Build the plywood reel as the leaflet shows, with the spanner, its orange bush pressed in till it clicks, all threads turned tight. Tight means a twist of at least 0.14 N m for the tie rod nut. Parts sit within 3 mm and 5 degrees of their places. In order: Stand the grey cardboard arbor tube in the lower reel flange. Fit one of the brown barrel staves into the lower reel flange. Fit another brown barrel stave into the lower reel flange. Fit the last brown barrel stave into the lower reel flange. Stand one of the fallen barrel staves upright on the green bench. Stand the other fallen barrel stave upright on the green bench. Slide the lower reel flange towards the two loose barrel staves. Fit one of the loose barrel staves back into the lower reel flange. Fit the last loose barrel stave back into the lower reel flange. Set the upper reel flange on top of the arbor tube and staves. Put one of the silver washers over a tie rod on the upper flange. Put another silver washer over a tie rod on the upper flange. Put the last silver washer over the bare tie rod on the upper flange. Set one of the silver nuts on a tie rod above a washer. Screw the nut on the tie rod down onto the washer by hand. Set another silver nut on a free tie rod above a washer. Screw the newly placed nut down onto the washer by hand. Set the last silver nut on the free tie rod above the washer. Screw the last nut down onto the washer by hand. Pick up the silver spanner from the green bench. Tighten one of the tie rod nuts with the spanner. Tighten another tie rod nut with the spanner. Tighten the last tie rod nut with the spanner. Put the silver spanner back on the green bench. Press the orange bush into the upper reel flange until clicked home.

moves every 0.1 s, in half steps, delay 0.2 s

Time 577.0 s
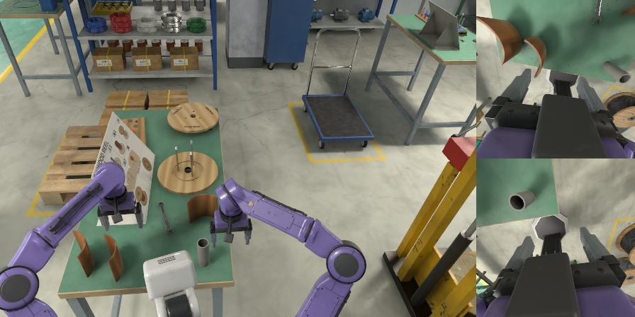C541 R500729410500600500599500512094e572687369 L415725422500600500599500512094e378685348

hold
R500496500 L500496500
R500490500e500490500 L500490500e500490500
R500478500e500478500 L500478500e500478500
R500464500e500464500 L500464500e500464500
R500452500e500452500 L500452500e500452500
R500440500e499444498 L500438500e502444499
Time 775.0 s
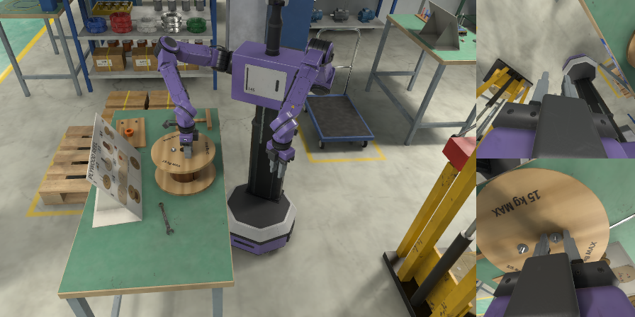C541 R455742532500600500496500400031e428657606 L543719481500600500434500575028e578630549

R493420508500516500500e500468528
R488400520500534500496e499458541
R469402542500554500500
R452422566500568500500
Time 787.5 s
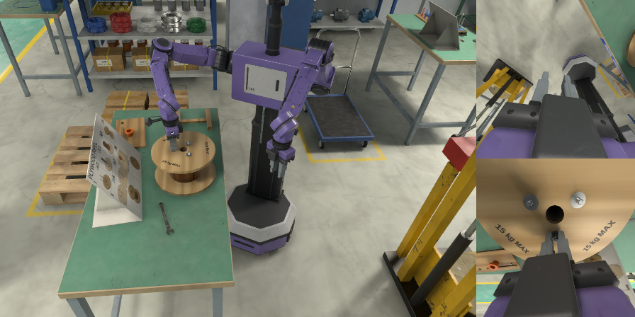C541 R437740539500600499507499400012e420663619 L543719481500600500434500575028e578630549

R498506501502654499500
R498506501502656499500e518464488
R498506501502656499500
R498506501502656499500e521462488
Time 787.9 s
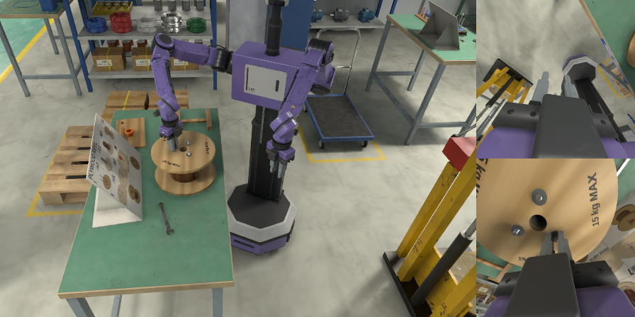C541 R437741539500600499431499427012e423658617 L543719481500600500434500575028e578630549

R498506501500656500500
R498506501500656500500e529458485
R500504503500656500500
R500504503499656498500
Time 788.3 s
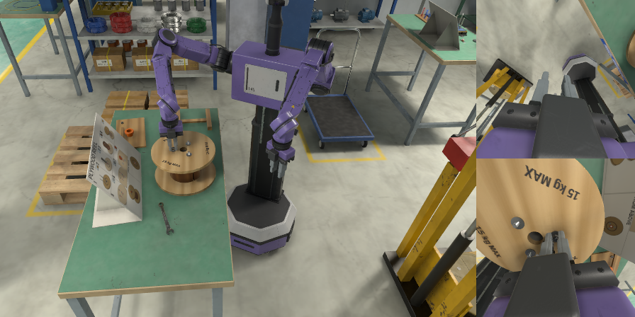C541 R437741539500600499400500502012e426651615 L543719481500600500434500575028e578630549

R500504503500654497500e539456479
R500504503500654497500
R501504502502656499500e546460474
R501504502502656499500
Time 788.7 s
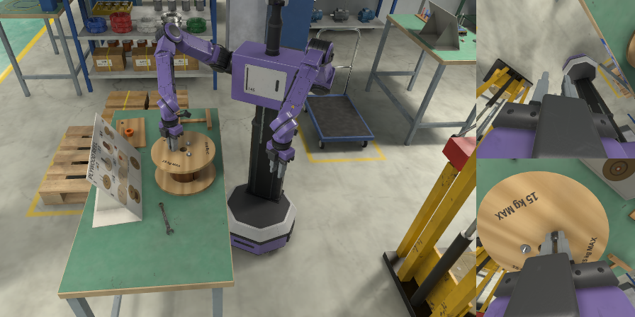C541 R437741539500600499442501582012e433644613 L543719481500600500434500575028e578630549

R501504502500656500500
R501504502500656500500e561462467
R501504502500656500500
R501504502500648500500
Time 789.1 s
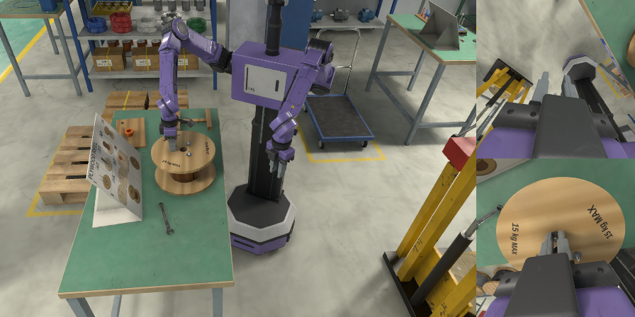C541 R437741539500600499522501598012e441637608 L543719481500600500434500575028e578630549

R500504500500610500500
hold
R500504500500528500500
hold
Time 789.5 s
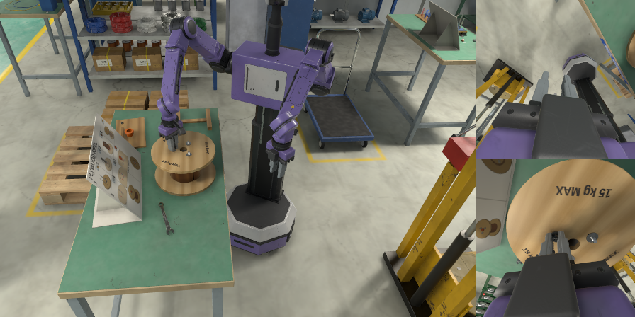C541 R437741539500600500569501572012e450633604 L543719481500600500434500575028e578630549

hold
hold
R500504500500500500510
R500504500500500500509
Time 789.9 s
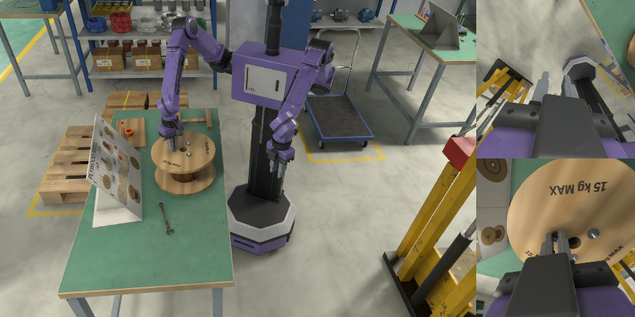C541 R437741539500600500572501569013e450633604 L543719481500600500434500575028e578630549

hold
hold
R500498500500494500500
R501498502500454500500e474510513
R500500500500408500500
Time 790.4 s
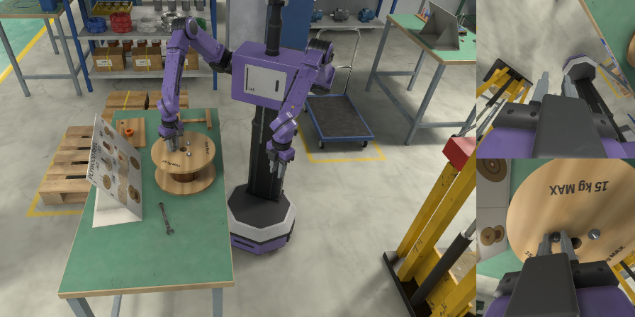C541 R437741539500600500572501569021e450633604 L543719481500600500434500575028e578630549

R500500500500372500500
R500500500500354500500e436534532
R500500500500350500500
R500500500500348500500e436544532
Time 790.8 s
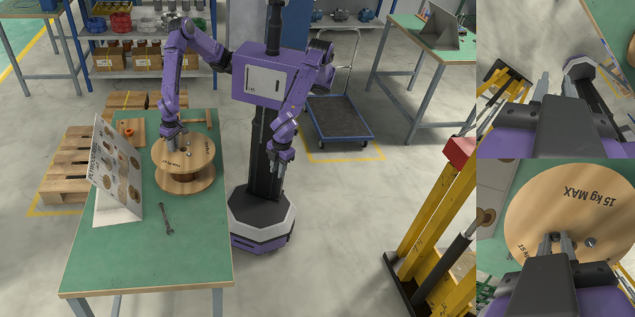C541 R437741539500600500523500597021e443637607 L543719481500600500434500575028e578630549

R500500500500346500500
R499500498500346500500e446548528
R499500498498346501500
R497500500498346501500e455550523
